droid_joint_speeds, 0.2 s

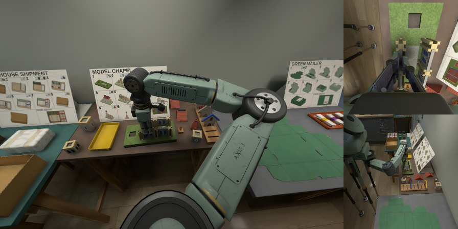R joints 54 107 -75 123 112 -93 -21, 597 73 926, -1 0 -100, 100 5 -1, 6. Torso joints 610. Base. Head -5 43. Camera 239 -7 1346, 73 -7 -68, -9 -100 0

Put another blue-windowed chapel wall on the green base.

[0.00, 0.00, 0.00, 0.00, 0.00, 0.00, 0.00, 0.87, 0.000, 0.000, 0.000, 0.00, 0.00, 0.00]
